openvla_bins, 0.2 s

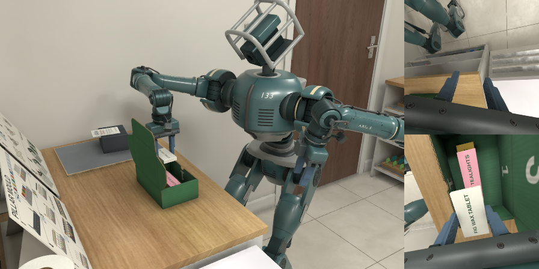R -137 67 1374, 2 92 40, -85 23 -48, 51. L 286 119 1110, -18 83 53, 7 55 -83, 48. Base. Camera 709, -1 -92 -39

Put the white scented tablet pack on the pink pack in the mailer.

140 148 102 127 132 130 112 128 128 128 128 128 128 110 128 128 128
